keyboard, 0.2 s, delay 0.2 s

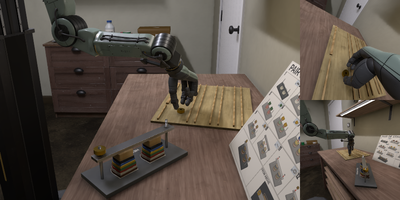R 107 400 1030, 0 100 0, 66 0 75, 35, tips 20 29 148, 30 83 150, 8 83 150, -14 48 80. Base. Camera 452, -1 35 94, 100 2 0

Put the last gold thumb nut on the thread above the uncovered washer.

> a1 f8
